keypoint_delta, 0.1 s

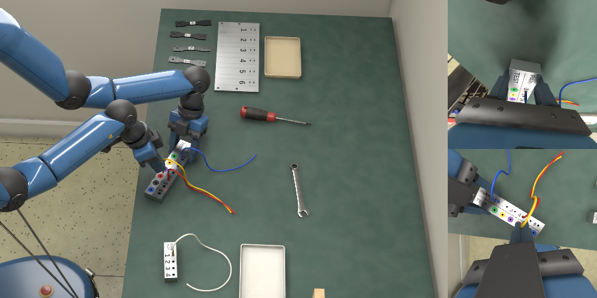R -138 1523 1166, 35 94 6, 25 -4 -97, 4. L -82 1592 1264, -16 93 -33, 90 0 -44, 50. Camera 1610, 1 78 63, 100 -2 0

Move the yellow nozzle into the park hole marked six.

R494508476506500487498501494 L499508499491500505509500496
